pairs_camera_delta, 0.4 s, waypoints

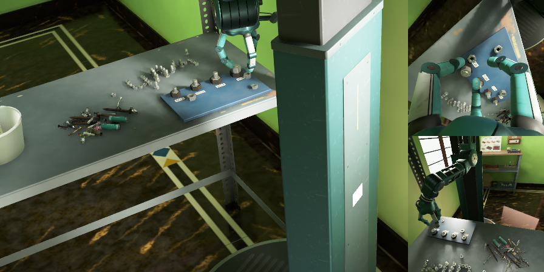R 103 -193 1778, 12 84 54, -61 49 -63, 50, tips 0 -33 152, 29 17 152, -29 17 152. Base. Camera 1566, -12 -84 -54

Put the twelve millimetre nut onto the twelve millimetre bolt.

position x=+4 y=+30 z=+18 rotation rx=+0.0 ry=+0.1 rz=+0.1 thumb thumb_x=+0 thumb_y=+0 thumb_z=+0 index index_x=+0 index_y=+0 index_z=+0 middle middle_x=+0 middle_y=+0 middle_z=+0 | base forward=+0 left=+0 turn_left=+0.0
